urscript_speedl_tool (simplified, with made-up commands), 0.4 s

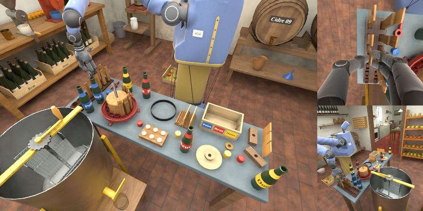R -485 677 905, 3 100 -1, 91 -3 -42, 4, tips 0 -13 176, 15 13 178, -15 13 178. Base. Camera 824, 1 75 66, 100 -1 0

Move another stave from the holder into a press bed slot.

speedl(in_tool([0.000, 0.004, -0.158, 0.00, 0.01, -0.17]), a=5)
rq_move(255)
set_thumb([0.000, 0.000, 0.000])
set_index([0.000, 0.000, 0.000])
set_middle([0.000, -0.004, -0.001])
set_base([0.000, 0.000, 0.000])
